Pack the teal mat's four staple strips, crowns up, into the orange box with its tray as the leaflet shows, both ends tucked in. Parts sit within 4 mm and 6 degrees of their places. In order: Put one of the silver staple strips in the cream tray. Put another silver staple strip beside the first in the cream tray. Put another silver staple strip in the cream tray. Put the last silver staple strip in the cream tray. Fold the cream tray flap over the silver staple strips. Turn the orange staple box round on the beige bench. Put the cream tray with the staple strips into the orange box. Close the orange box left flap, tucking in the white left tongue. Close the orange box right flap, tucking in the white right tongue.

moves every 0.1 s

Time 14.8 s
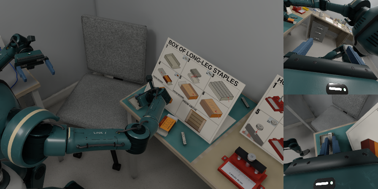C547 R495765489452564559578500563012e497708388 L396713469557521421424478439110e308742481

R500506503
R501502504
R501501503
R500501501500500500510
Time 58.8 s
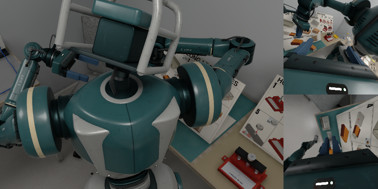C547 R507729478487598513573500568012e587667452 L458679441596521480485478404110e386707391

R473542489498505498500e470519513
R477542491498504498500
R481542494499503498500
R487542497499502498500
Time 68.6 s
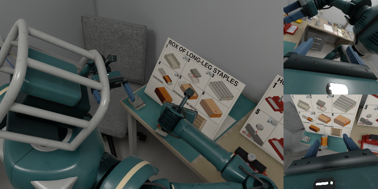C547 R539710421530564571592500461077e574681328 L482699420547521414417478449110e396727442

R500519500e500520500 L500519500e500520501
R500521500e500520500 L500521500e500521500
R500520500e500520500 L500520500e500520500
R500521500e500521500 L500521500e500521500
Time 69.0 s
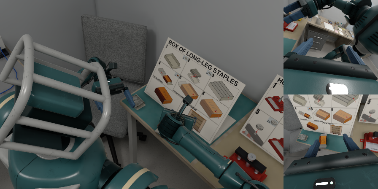C547 R539719421530564571592500461077e574690328 L482708420547521414417478449110e396735442

R500522500e500522500 L500522500e500521500
R500521500e500521500 L500521500e500521500
R500520500e500520500 L500520500e500520500
R500519500e500519500 L500519500e501520500
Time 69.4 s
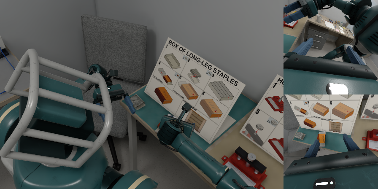C547 R539728421530564571592500461077e574699328 L482717420547521414417478449110e396744442

R500520500e500520500 L500520500e500520500
R500520500e500520500 L500520500e500520500
R500520500e500520500 L500520500e500520500
R500520500e500520500 L500520500e500520500
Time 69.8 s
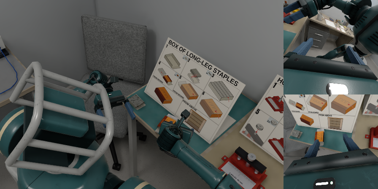C547 R539737421530564571592500461077e574707328 L482726420547521414417478449110e396753442

R500520500e500520500 L500520500e500520500
R500519500e500519500 L500519500e500520501
R500519500e500520500 L500520500e500520501
R500519500e500520500 L500519500e501520501
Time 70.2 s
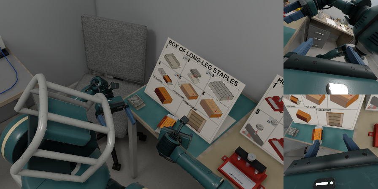C547 R539744422530564571592500461077e574716328 L482733420547521414417478449110e396762442

R500517500e500519500 L500516500e502519502
R500512500e500514500 L500511500e502515502
R500506500e500507500 L500506500e501508501
hold
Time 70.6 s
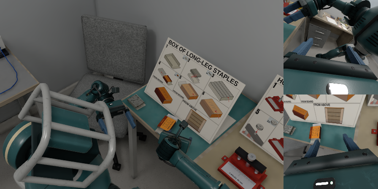C547 R539750421530564571592500461077e574722328 L482740420547521414417478449110e397768443

hold
L500502504502497499500
L501505509504493498495
L501506514506488498500
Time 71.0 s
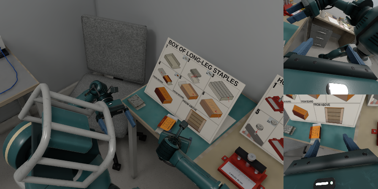C547 R539750421530564571592500461077e574722328 L482740421551523417419480445106e395768442

L502507517508486498496
L502508519509484498500
R500500500 L502508520508484498500
L502507520507483499500
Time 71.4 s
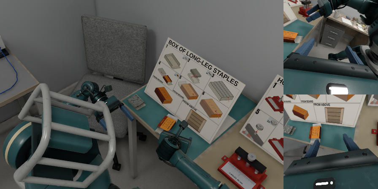C547 R539751421530564571592500461077e574722328 L483743428567529432431489428102e386768440

L502508521506483500497
L502508522506483501500
L502508522505482502500
L502508522504482503500
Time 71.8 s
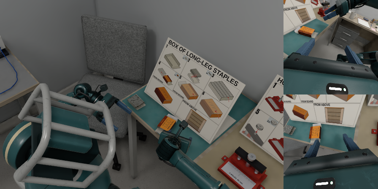C547 R539750421530564571592500461077e574722328 L484747439583535457455497411099e378766438

L503508522503482503500
L503508522502482504500
L502508522501482505500e494499497
L502508521501483505500
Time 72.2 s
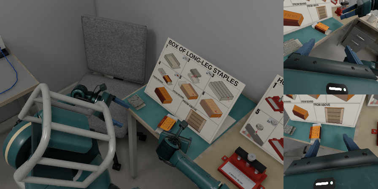C547 R539750421530564571592500461077e574722328 L485750448589541481481498402099e374765437

L502508522501482504500
L502508522501482505500
L501509522501482505500
L501508522501482505500
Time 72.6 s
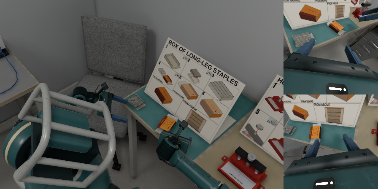C547 R539750421530564571592500461077e574722328 L485753458588547506507498400099e374765437

L501508522500483505500
L501508522500483505500
L501508522500482505500
L501507522499482504500
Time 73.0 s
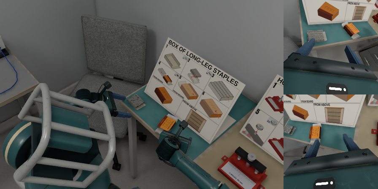C547 R539750421530564571592500461077e574722328 L486757467580553528533499406099e379767438

L501508522499482504500
L501508521499483504500
L501507519499484504500
L501505515499487504500
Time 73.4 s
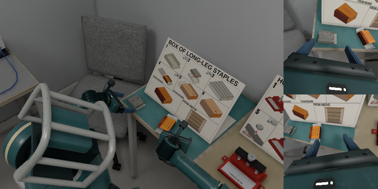C547 R539750421530564571592500461077e574722328 L486760477568558545556500417099e388770438

L500504511499491503500
L500502506500495501500
hold
hold
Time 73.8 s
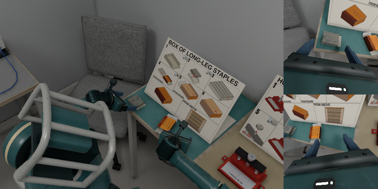C547 R539750422530564571592500461077e574722328 L486761480562560551563500423099e391770439

hold
hold
L508504505499500501496
L517508510498500502493
L522511513
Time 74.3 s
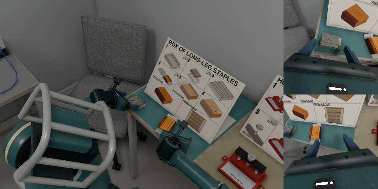C547 R539751421530564571592500461077e574722328 L491763482561562550563500422092e395770440

L521513513499500502500
L514513509
L507511505
L502507502
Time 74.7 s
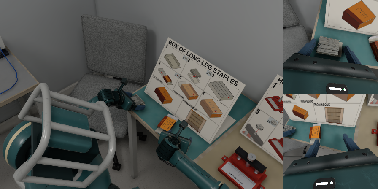C547 R539750421530564571592500461077e574722328 L496768486560563549563500422092e400770440

L501502501500500500497
L500501500500500500497
hold
L499500500500500500500
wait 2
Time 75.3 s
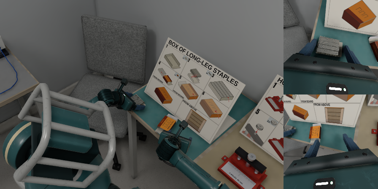C547 R539750421530564571592500461077e574722328 L496768486560563549563500422089e400771440

L500500500
L500500500500500500490
hold
L500501501
hold
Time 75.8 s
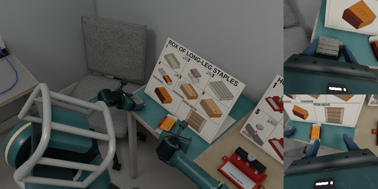C547 R539750421530564571592500461077e574722328 L496768486560563549563500422079e400771440

hold
hold
L500500500499500500500
L500500500498500499500
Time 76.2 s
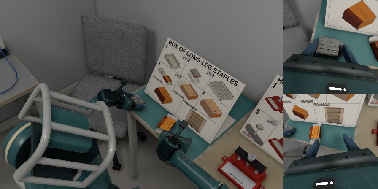C547 R539750421530564571592500461077e574722328 L496768486560563549563499422079e400771440

L500499500497500498496
L499499501497500497500
L499499501497500497496
L499499502497500498500
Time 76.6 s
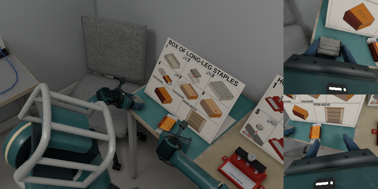C547 R539750421530564571592500461077e574722328 L496768487563563546563494423072e399771440

L499500502498500499497
L499501502500500500500
L499501501502500502500
L499502501504500503500
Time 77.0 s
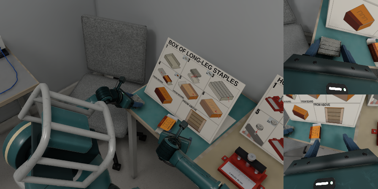C547 R539750421530564571592500461077e574722328 L496768487563563546563493422069e399771440

L500502501505500503488
L500501500503500502500
hold
L500502500500500501500
hold
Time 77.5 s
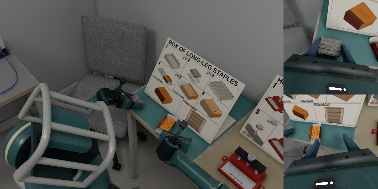C547 R539750421530564571592500461077e574722328 L496768487561563548563499422067e399770440

hold
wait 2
R493505507500502500500 L500502500500500501510
R485510515500504500500 L500500500500500501515
R478514522499505501500 L498492499
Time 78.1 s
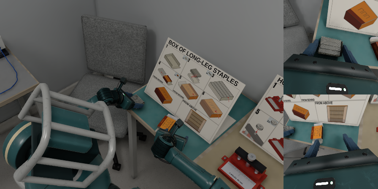C547 R535753426533564569590500457077e573724334 L495768487560563548563499422081e399770440

R475516525499506501500 L495481498501501500503
R473517527499507500500 L486476501501506500500
R474517525499506500500 L477476505500513500500
R478513521500505500500 L471480508500516499500
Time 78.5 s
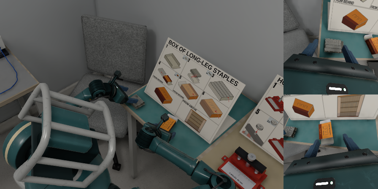C547 R524760436539566565586500449077e565730355 L488758488566563541553500415080e394766444

R484510515500504500500e485504525 L470484508500518499500e466486505
R492506508 L470486509500518499500e470486503
R497502503 L470486510500518499500e474485502
L470486509500518499500
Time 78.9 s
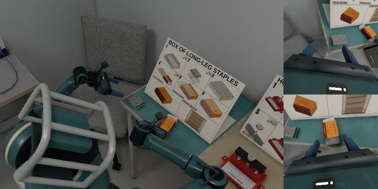C547 R521762440541565564585500447077e561731362 L475752492575562523529500404080e380759446

L471487509499518499500
L470487509499518499500
L471486508500517499500
L476488507500514499500
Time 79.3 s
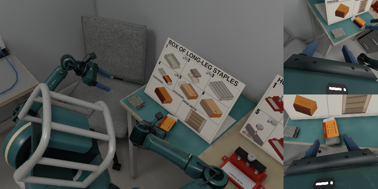C547 R521762440540565564585500447077e561731362 L462746495579561503503500400080e374753447

L482492505500511499500
L490496503500506499500
L497498501500502500500
hold
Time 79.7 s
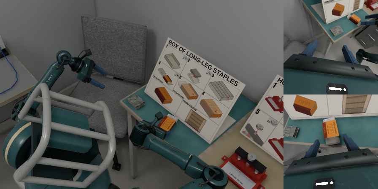C547 R521762440540565564585500447077e561731362 L459744496580560496496500400080e374751448

hold
R506507507500500500496
R511514515500500500489
R513517517
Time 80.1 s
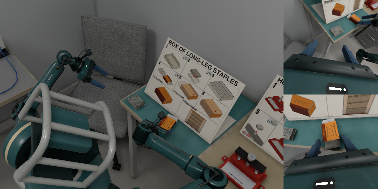C547 R524766444540566564585500447066e561732361 L459744496580560497496500400080e374751448

R511515515
R506509509
R502503503
hold
hold
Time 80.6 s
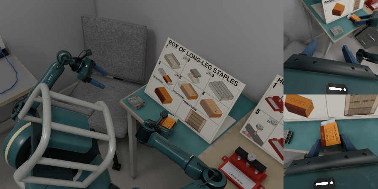C547 R526769447540565564585500447066e560733361 L459744496580560497496500400080e374751448

R500500500500500500483
hold
hold
hold
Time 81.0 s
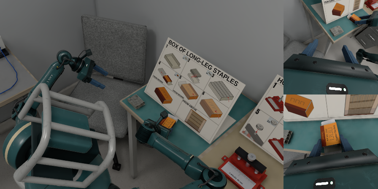C547 R526769447540566564585500447055e560733361 L459744496580560497496500400080e374751448

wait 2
R499496499500499500493
R497489496500496500504
R496487496500491500500
R497491499500485501500
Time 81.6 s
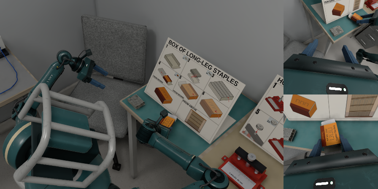C547 R525767446537565566587500451055e562732359 L459744496580560497496500400080e374751448

R499495501500482501500
R500498501500481500500
R499499502500481500500
R499499503500481500500
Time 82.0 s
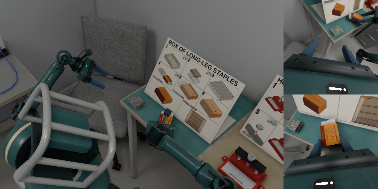C547 R524765446516566574598500478056e567729351 L459744496580560497496500400080e374751448

R499499503500481500500e509490483
R500499502500481501500
R500500502500482501500
R500500503500481500500
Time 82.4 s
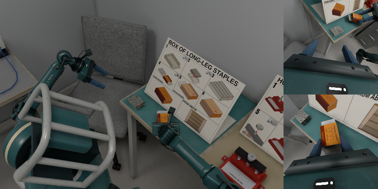C547 R524764447495566575600500506056e570725344 L459744496580560497496500400080e374751448

R500500503500481500500
R500500504500481500500
R500500504500481500500
R501500504500481500500
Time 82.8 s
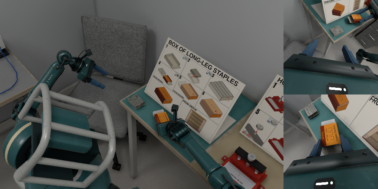C547 R524765449474566571594500534056e571721342 L459744496580560497496500400080e374751448

R501500503500482500500
R501501503500481500500
R500504503500482500500
R500506503500484500500
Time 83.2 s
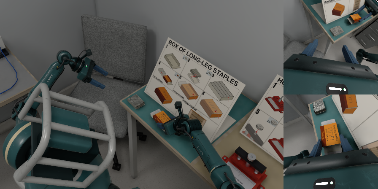C547 R525765451456566561582501558056e571724344 L459744496580560497496500400080e374751448

R500508502500488500500
R500511501501493500500
R499511500501497500500
R500505500500499500500
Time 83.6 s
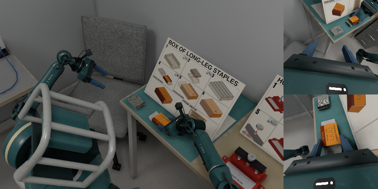C547 R525769451449565556574500567056e569728346 L459744496580560497496500400080e374751448

R500501500
hold
hold
hold
R500500500500500500510
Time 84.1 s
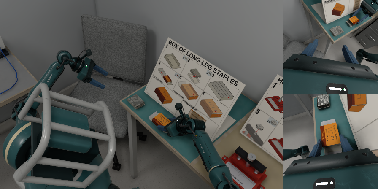C547 R525769451449565556574500567056e569728347 L459744496580560497496500400080e374751448

R500500500500500500507
hold
hold
R500499500500500500510
R499492501
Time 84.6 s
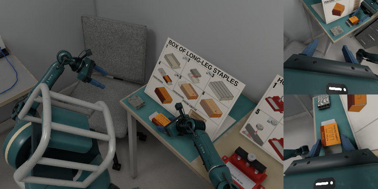C547 R525769451449565556574500567067e569728347 L459744496580560497496500400080e374751448

R497484503500500500514
R489478511
R479478521501501501500e493485523
R472486528501502501500e489488528
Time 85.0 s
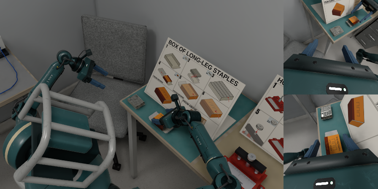C547 R518760457449564557574500567077e568724352 L459744496580560497496500400080e374751448

R469495531501503501500
R467501533502503501500
R468503531502503501500
R474505526502502501500
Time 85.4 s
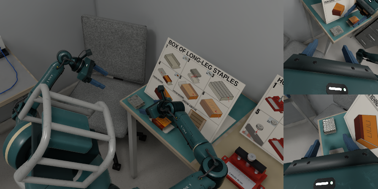C547 R506761469450563560577500564077e560723365 L459744496580560497496500400080e374751449

R481506519502502501500
R490504510
hold
R500500500500500500500
R500500500
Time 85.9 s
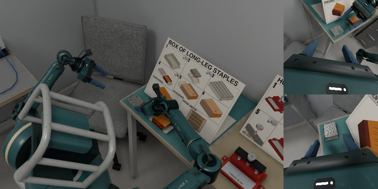C547 R501762474450562561578500563077e556724370 L459744496580560497496500400080e374751449

hold
hold
R494507508500500500494
R488515515500499500487
R487518516 L500501500
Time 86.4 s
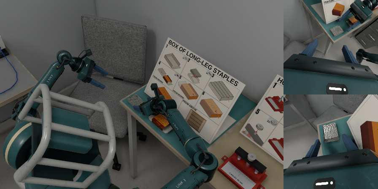C547 R498765477450562561577500563067e553726373 L459744496580560497496500400080e374751448

R490515512
R495509507
hold
hold
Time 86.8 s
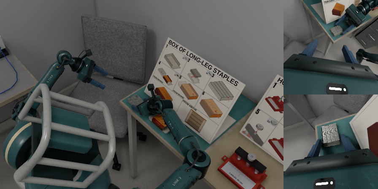C547 R495769481450561561577500564064e549728377 L459744496580560497496500400080e374751448

R500500500
R500500500500500500478
hold
hold
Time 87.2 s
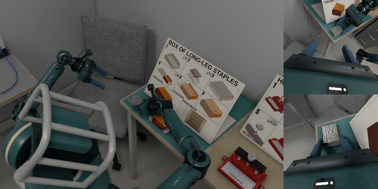C547 R495769481450561561577500564053e549728377 L459744496580560497496500400080e374751448

hold
hold
hold
hold
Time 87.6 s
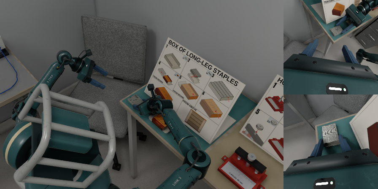C547 R495769481450561561577500564050e549728377 L459744496580560497496500400080e374751448

R500500500500500500491
R500499500
R501490499
R501481498
R501477498
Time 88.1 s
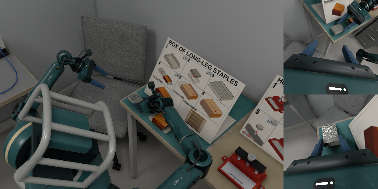C547 R496764480450561561577500564049e550726376 L459744496580560497496500400080e374751448

R501479499
R501487499
hold
hold
hold
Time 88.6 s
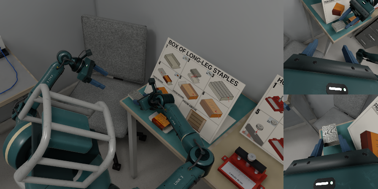C547 R496760480450562561577500564049e551723376 L459744496580560497496500400080e374751448

hold
R505500495 L511503494500504500500
R511500488 L523506487500509499500
R521500479500499500500 L534509480500513499500
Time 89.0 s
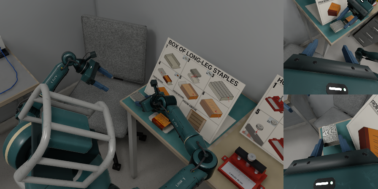C547 R499760477450562561577500564049e553723373 L465746493580560490487500401080e377752449

R526500472 L540510477500516499500
R531500467500499500500 L544512475499517499500
R533500465500498500500 L545512474499518499500e542507505
R533499465 L544511474500517498500
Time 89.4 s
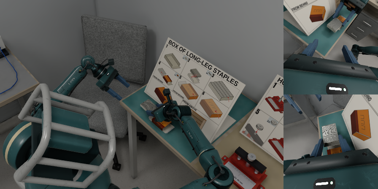C547 R513760463449561560576500565049e564724360 L484751482575558469462500408080e393755453

R534500464 L544512474500517498500
R534500464500498500500 L543512475499517499500
R533500464 L543511476499517499500
R533500465500498501500 L542511476500517499500
